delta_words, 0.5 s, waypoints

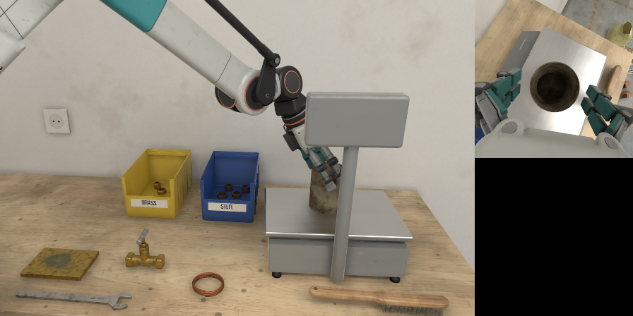R 215 384 872, 49 87 7, 15 0 -99, 120. Camera 573, 0 36 93, 100 0 0

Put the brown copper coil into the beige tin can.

R left 85 up 40 near 32 tipaway 0 open 1
